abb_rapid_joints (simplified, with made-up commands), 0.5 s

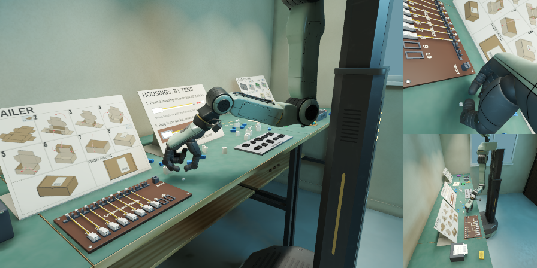R joints -60 -11 117 -17 -74 24, 323 337 812, 2 -4 -100, 82 58 -1, 2, tips 22 41 129, 24 72 131, 7 52 89, -13 48 80. Torso joints 674. Base. Camera -208 944 1157, 57 -78 -26, -81 -59 -2
MoveAbsJ [-60.3,-10.6,117.2,-17.4,-74.1,23.8], v10, fine, tool0;
g_MoveTo 1.9;
Set_thumb [22.0,41.0,129.2];
Set_index [24.0,71.6,131.0];
Set_middle [7.5,52.2,89.4];
Set_ring [-13.4,48.3,79.7];
Set_torso [674.3];
Set_base [0.0,0.0,0.0];

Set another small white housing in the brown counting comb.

MoveAbsJ [-46.8,-9.6,116.2,11.2,-71.3,-21.2], v300, fine, tool0;
g_MoveTo 1.8;
Set_thumb [22.1,40.9,129.2];
Set_index [23.9,71.6,130.9];
Set_middle [7.4,52.3,89.6];
Set_ring [-13.4,48.3,79.8];
Set_base [0.1,0.0,0.0];
